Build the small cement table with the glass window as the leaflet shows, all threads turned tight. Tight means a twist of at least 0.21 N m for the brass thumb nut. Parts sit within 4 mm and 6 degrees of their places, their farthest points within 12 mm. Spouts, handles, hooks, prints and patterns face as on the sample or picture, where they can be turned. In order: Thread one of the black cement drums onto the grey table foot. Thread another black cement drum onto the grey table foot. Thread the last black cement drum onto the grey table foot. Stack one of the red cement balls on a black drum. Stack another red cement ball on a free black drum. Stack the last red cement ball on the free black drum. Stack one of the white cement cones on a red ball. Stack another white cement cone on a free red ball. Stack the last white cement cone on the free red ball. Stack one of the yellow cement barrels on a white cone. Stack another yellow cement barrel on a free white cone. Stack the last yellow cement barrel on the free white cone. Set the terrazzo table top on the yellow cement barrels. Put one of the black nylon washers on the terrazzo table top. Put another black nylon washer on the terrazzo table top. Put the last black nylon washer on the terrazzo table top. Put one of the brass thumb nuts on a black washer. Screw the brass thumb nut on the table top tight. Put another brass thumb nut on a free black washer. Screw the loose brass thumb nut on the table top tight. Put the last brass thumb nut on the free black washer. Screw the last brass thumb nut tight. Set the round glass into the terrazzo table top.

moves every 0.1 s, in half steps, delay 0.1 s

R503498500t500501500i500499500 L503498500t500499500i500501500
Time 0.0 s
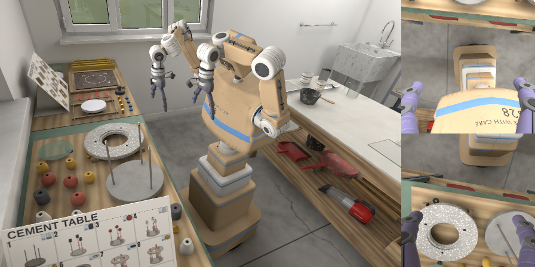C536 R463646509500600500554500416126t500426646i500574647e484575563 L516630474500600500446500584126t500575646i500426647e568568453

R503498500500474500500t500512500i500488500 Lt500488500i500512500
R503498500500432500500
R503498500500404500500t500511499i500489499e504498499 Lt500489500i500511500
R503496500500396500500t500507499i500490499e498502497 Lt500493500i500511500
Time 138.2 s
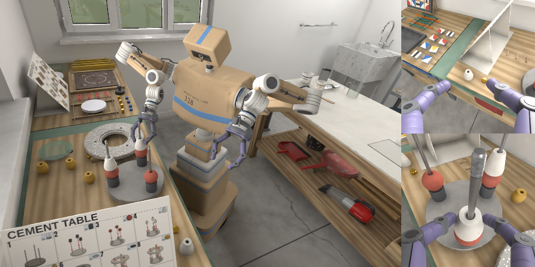C536 R450669460483564425402500522040t500473646i500530646e423600541 L532634396455564438419500559052t500535646i500466647e613601452

Ri500507500
Rt500494500i500503500
Rt500499500
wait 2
R499486508 L496504498t500502500i500498500
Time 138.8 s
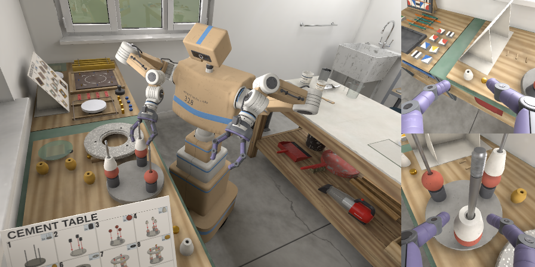C536 R450669460483564425402500522052t500465646i500535646e423600541 L532634396455564438419500559052t500535646i500466647e613601452

R495472514499502498500 L491516492
R479454526499506498500 L484536479
R461440539500510500500 L476552468
R440440547500512500500 L470564460
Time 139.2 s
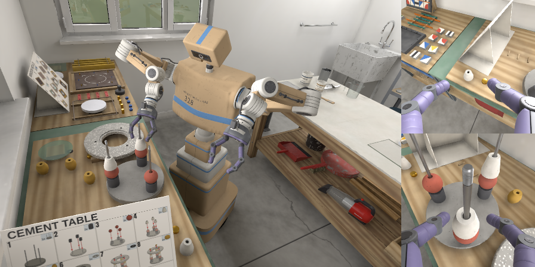C536 R447663463481564425403500524052t500465646i500534646e421595548 L529640392455564438419500559055t500536646i500465647e611604449

R424446552500514500500 L467576455
R413454554498514501500e462486576 L467580452498498501500
R409458555498514501500 L467582452
R413462554500514500500 L468578454
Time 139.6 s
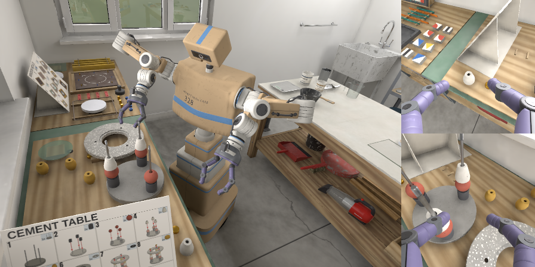C536 R430652474474563427406500534052t500466646i500534646e412592565 L522656382456565438419500558056t500536646i500465647e604610443

R412466556500512500500 L467580452
R407464556500512500500 L467582452e449534475
R409468555501512502500 L469578455
R410466557501512502500 L472574459
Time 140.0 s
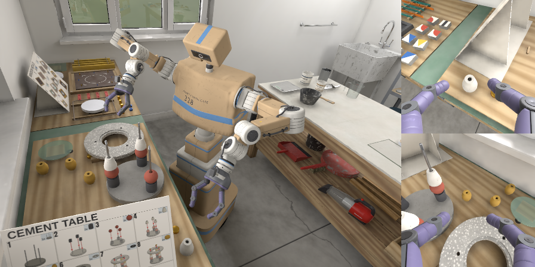C536 R411645485468563429409501542052t500466646i500534646e405596582 L515674371456565438419500558056t500536646i500465647e594617438

R412466556500512500500 L478564467
R410466557500514500500e490518560 L484546479
R412468556500514500500 L493528490
R415468550502514499500 L498512497500498500500
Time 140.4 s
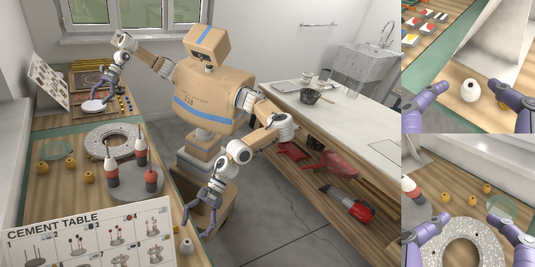C536 R392639497462563433413501550052t500466646i500534646e402601596 L511687365455564438419500558056t500536646i500465647e588623436

R427474542503512500500
R445480531501510502500
R467488519
R484492509
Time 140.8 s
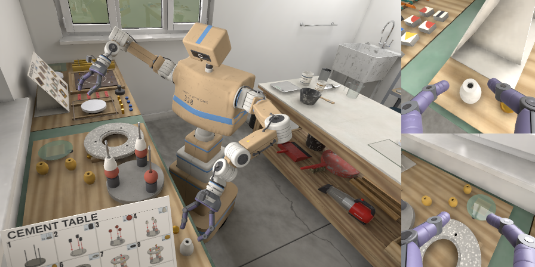C536 R378634505458564436417501556052t500466646i500534646e402603600 L511688364456565437418500557056t500536646i500465647e587623435

hold
hold
hold
hold
R504498502 L502498503
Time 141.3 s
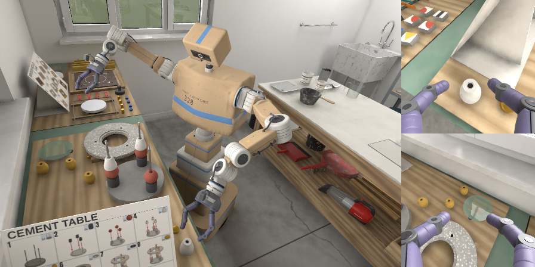C536 R376634505457564436417500556052t500466646i500534646e402603600 L511688364456564437418500557056t500536646i500465647e587623435

R506498501
hold
R503496500
hold
hold
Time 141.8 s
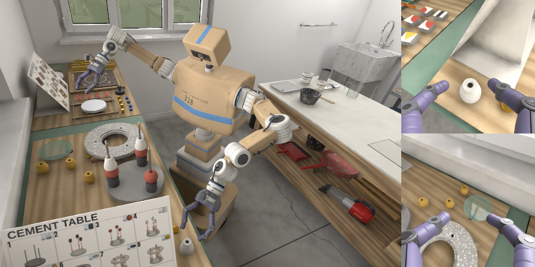C536 R377634505457564436417500556052t500466646i500534646e402603600 L511688364456564437418500557056t500536646i500465647e588624435

L498506501
L497518500
L495532496
L492540493
L492542493
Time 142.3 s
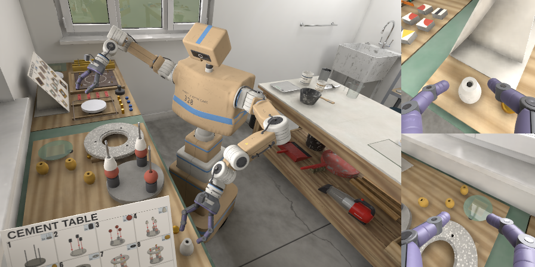C536 R377634505457564436417500556052t500466646i500534646e402603600 L509694363456565438418500557056t500536646i500465647e585627435

L492536493
L495530494
L498522497
L500510500
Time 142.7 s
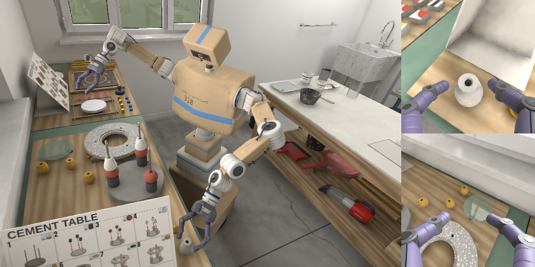C536 R377634505457564436417500556052t500466646i500534646e402603600 L508701362456565437418500557056t500536646i500465647e581632434

hold
hold
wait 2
Lt500495500i500505500
hold
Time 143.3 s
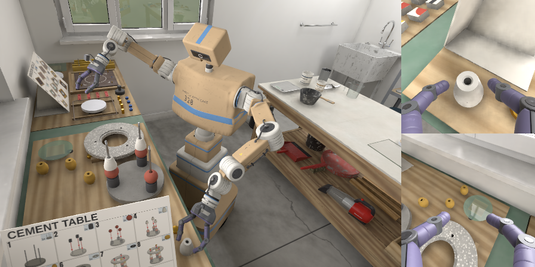C536 R377634505457564436417500556052t500466646i500534646e402603600 L508702362456564437418500557054t500536646i500465647e581632434

Lt500495500i500505500
Lt500495500i500505500
Lt500495500i500505500
Lt500495500i500505500
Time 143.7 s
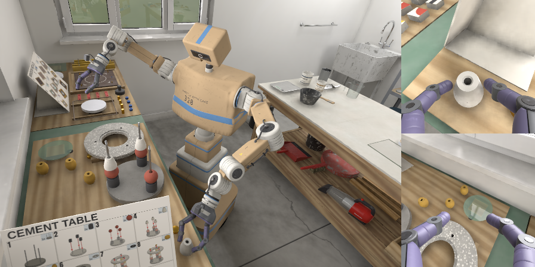C536 R377634505457564436417500556052t500466646i500534646e402603600 L508702362456564437418500557041t500529646i500471647e581632434

Lt500495500i500505500
Lt500495500i500505500
Lt500496499i500506499
Lt500488496i500518494
Lt500480492i500530488
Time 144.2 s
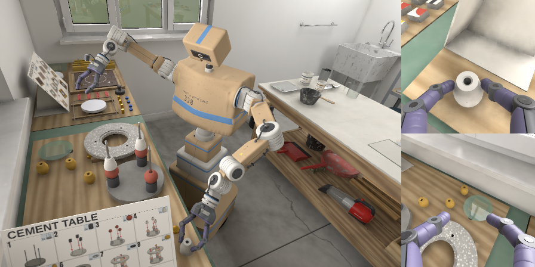C536 R377634505457564436417500556052t500466646i500534646e402603600 L508702362456564437418500557035t500526646i500474647e581632434

Lt500478491i500532486
Lt500478491i500532486
hold
hold
L499484506
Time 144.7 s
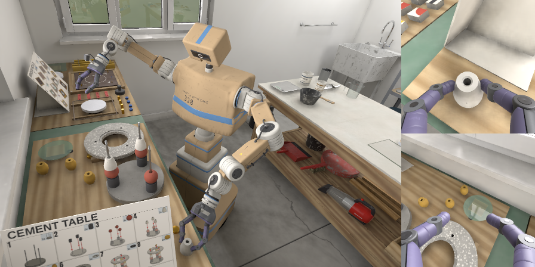C536 R376634505457564436417500556052t500466646i500534646e402603600 L508702362456564437418500557032t500524645i500475646e581632434

L496470511
L486448525
L477428540
L470416550
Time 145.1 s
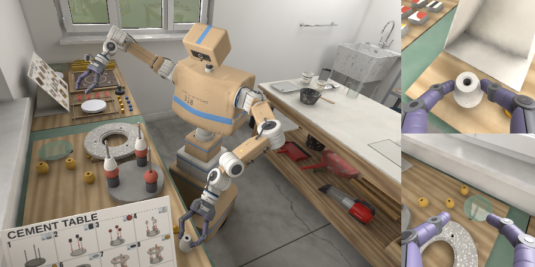C536 R377634505457564436417500556052t500466646i500534646e402603600 L505693366456564437418500557032t500524645i500475646e583626435

L465412556
L460408560
L458408561
L458410561
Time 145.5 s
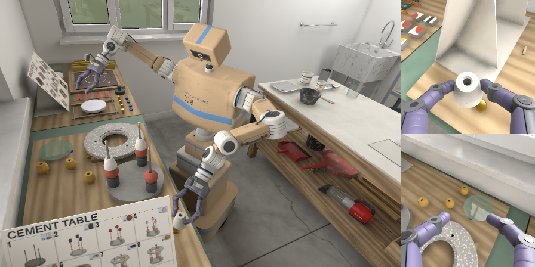C536 R377634505457564436417500556052t500466646i500534646e402603600 L498677377456564437418500557032t500524645i500475646e580616437

L460412560e460442523
L458412561
L458410564
L458410564
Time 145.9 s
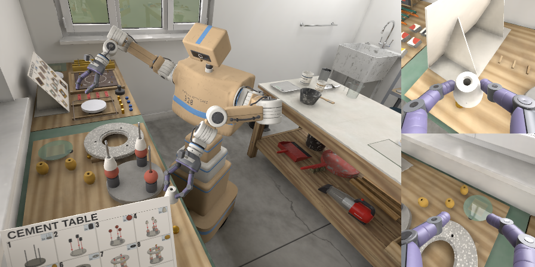C536 R376634505457564436417500556052t500466646i500534646e402603600 L489659389456564437418500557032t500524645i500475646e572604442

L460414560
L458412561
L460414560
L462420556
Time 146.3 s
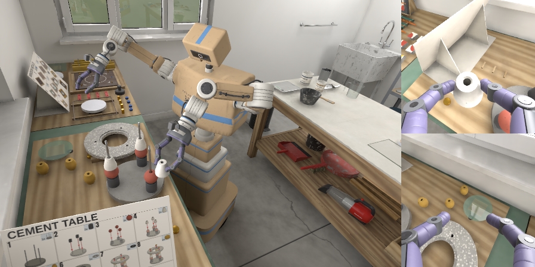C536 R376634505457564436417500556052t500466646i500534646e402603600 L478638404456564437418500557032t500524645i500475646e563593451

L467432549
L477450537500502500500
L487466522
L497482510
